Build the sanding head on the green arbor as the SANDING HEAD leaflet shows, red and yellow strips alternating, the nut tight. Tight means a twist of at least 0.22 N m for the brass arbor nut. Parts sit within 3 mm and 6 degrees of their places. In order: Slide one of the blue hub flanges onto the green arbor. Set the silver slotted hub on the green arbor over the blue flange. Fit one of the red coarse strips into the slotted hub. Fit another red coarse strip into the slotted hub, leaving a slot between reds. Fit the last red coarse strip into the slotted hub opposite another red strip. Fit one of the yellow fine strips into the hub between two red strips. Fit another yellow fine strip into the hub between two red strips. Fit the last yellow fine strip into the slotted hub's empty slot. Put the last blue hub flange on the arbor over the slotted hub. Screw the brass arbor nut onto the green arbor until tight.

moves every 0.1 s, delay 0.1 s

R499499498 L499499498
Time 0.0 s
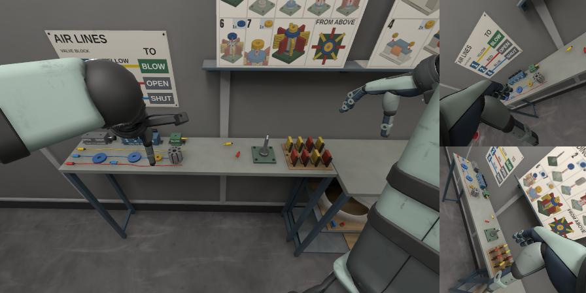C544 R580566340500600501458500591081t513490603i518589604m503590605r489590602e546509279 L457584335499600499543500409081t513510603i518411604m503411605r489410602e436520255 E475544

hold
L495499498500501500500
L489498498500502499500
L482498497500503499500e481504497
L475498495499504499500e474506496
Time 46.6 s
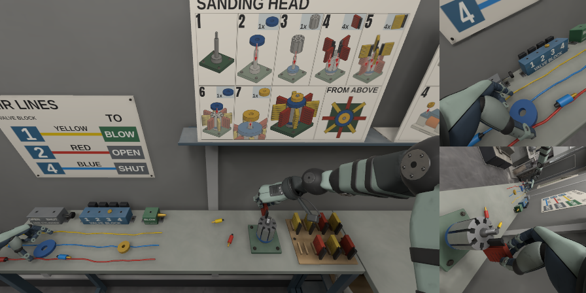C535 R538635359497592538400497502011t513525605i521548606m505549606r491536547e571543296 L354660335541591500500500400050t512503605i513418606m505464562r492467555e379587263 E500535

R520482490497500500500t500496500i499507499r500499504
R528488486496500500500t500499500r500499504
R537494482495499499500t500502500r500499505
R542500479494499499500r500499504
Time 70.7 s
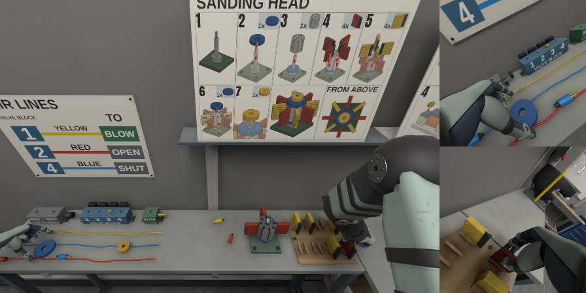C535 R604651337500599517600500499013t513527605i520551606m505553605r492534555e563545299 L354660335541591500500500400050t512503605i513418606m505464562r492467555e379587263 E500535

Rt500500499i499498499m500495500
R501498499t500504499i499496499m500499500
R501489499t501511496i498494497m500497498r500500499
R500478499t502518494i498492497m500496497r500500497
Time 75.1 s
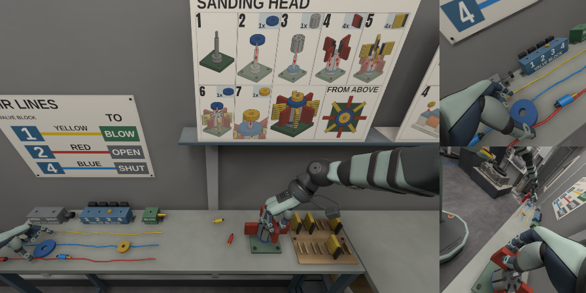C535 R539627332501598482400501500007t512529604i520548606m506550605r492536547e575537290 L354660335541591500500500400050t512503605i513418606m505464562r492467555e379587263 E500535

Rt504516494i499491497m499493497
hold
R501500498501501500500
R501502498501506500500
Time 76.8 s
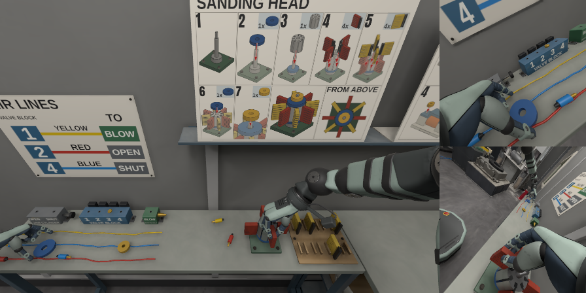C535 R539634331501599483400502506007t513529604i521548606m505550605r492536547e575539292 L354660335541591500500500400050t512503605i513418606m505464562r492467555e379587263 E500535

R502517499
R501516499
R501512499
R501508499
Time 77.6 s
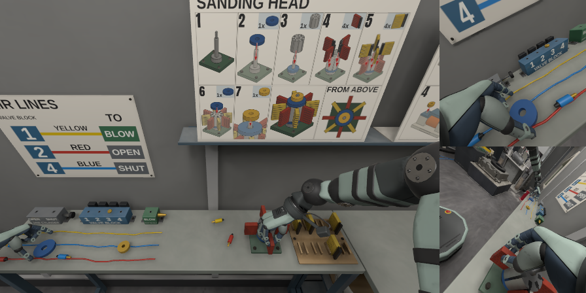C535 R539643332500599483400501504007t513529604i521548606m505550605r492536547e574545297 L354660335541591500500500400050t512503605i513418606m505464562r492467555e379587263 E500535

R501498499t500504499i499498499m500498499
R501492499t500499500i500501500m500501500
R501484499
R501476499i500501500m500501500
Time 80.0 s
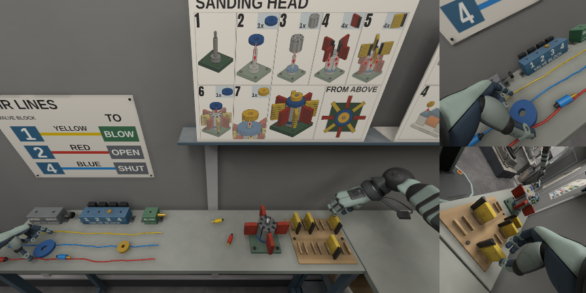C535 R604645359500599517400500499020t513523605i520556605m505555605r492534555e604579291 L353660335541591500500500400050t512503605i513418606m505464562r492467555e379587263 E500535

hold
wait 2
R499499498
hold
hold
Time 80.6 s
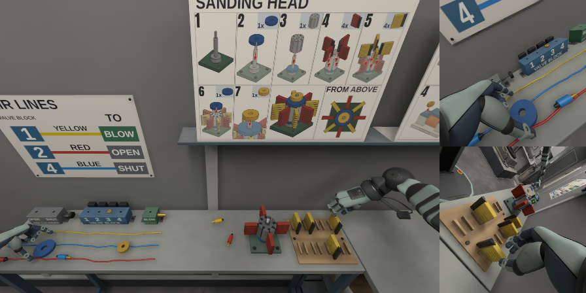C535 R603645358500599517400500499020t513523605i520556605m505555605r492534555e604579291 L353660335541591500500500400050t512503605i513418606m505464562r492467555e379587263 E500535

hold
R498505499t500498500i500502500m500503500
R497511499
R498514498m500502500
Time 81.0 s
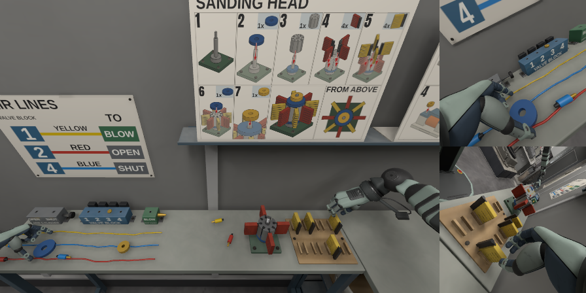C535 R603647359500599517400500499022t513522605i520557605m505557605r492534555e604579291 L353660335541591500500500400050t512503605i513418606m505464562r492467555e379587263 E500535

R500514498501501500500
hold
R500503498500500500500
hold
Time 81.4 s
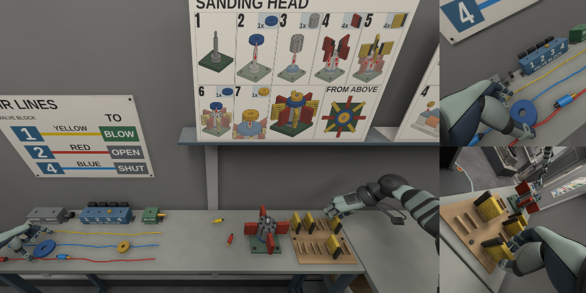C535 R602651359500598518400500500024t513521605i520558605m505558605r492534555e604582291 L353660335541591500500500400050t512503605i513418606m505464562r492467555e379587263 E500535

hold
Rt500503500i500499500m500499500
Rt500506500i500496500m500495500
Rt500506500
Rt500506500i500496500m500495500
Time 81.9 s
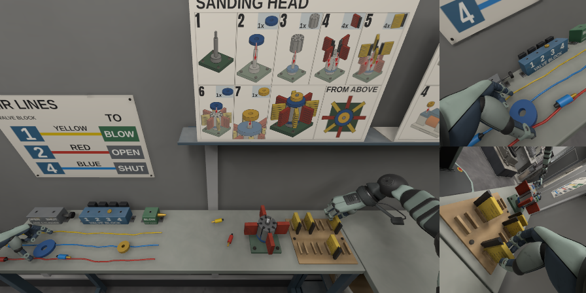C535 R602651359500598517400500500018t513525605i520555605m505555605r492534555e604582291 L353660335541591500500500400050t512503605i513418606m505464562r492467555e379587263 E500535

Rt500505500i500496500m500495500
Rt500505500i500496500m500495500
Rt500502500i500495500m500497500
R500497498t500500499i499495500m500501499
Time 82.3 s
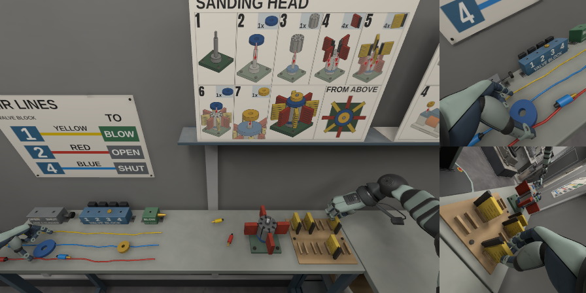C535 R602651359500598517400500500010t513529605i521551605m505551606r492534555e604582291 L353660335541591500500500400050t512503605i513418606m505464562r492467555e379587263 E500535

R500488498t500508497i499498499m500497498
R500478499t501515495i499497498m500494497r500500498
R499469499500501500500t502519493i499495497m499492497
R497465498500503500500t502517494i499493497m499492497r500500498
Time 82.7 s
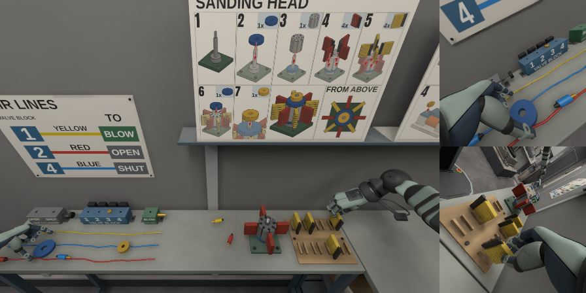C535 R602645358500598517400500500008t513530604i520551605m506550605r492534554e604579291 L353660335541591500500500400050t512503605i513418606m505464562r492467555e379587262 E500535

R493466497500507500500r500500498
R489472495500511501500r500500498
R485480493500516501500r500500498
R482486492499520500500
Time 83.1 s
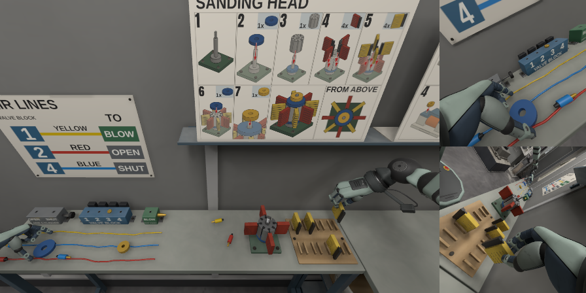C535 R599632357502598518401500512007t513531604i520551605m505550605r492534552e603564288 L353660335541591500500500400050t512503605i513418606m505464562r492467555e379587263 E500535

R480489491499523500500r500500498
R480491490500524500500e483459487
R480492490500525500500
R480492490500525500500i498493498r500501498
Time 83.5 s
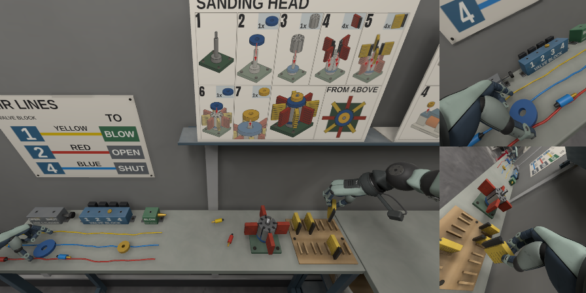C535 R592628354508598516411500545007t513531604i520551605m505550605r492534550e596545284 L353660335541591500500500400050t512503605i513418606m505464562r492467555e379587263 E500535

R480493491499525500500
R480494491499524500500
R480496491500524500500
R481497491500524500500r500501499
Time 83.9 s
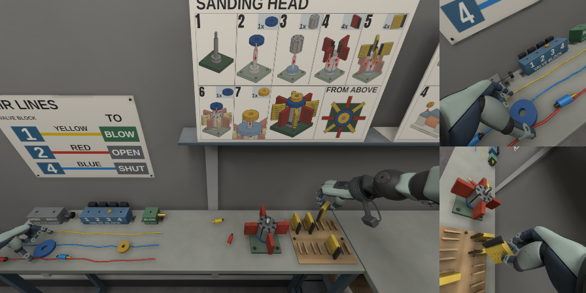C535 R583626350513599511433500574007t513531604i519551605m505550605r492535548e588532279 L353660335541591500500500400050t512503605i513418606m505464562r492467555e379587263 E500535

R481498491500525500500
R480499491500525500500
R481500491500524500500
R481500492500524500500
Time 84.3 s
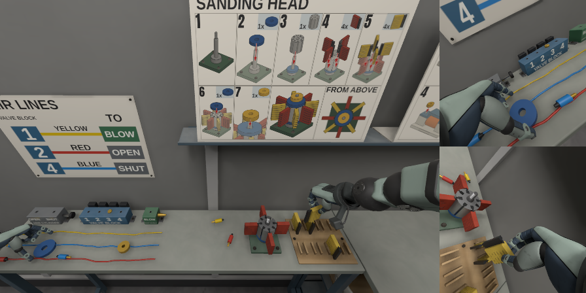C535 R575625347516599506464500593007t513531604i519551605m505550605r492536547e577525276 L353660335541591500500500400050t512503605i513418606m505464562r492467555e379587263 E500535

R481499492500525500500t501515494i499492497
R481499491500525500500
R481499491500525500500
R481500491500525500500
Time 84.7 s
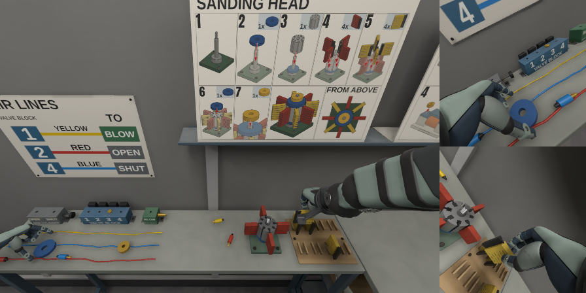C535 R567625343517598500500500600007t513531604i520551605m505550605r492536547e560521277 L354660335541591500500500400050t512503605i513418606m505464562r492467555e379587263 E500535

R481500491500525500500
R481500491500525501500
R482500491500525501500e475506501
R482500492500525500500e489506505
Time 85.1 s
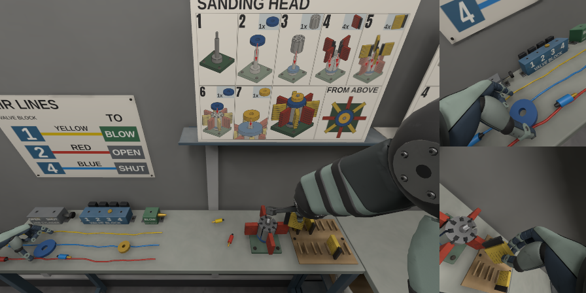C535 R559625340516599495536499593007t513531604i520551605m505550605r492536547e543522276 L354660335541591500500500400050t512503605i513418606m505464562r492467555e380587263 E500535

R484501492500523500500e493507508
R485502493500520500500e493508509
R488504494500516500500e494509510
R492505495500511500500t500515495e496508509
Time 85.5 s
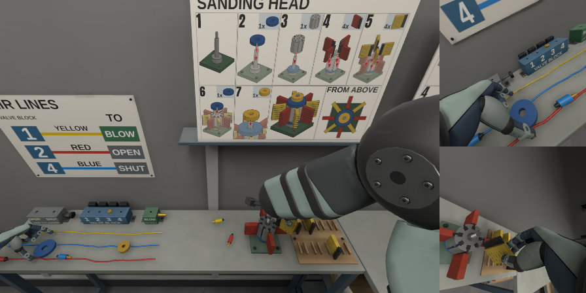C535 R552626337514599490561499579007t513531604i520551605m505550605r492536547e539524278 L354660335541591500500500400050t512503605i513418606m505464562r492467555e379587263 E500535

R497503497500506500500
hold
hold
hold
hold
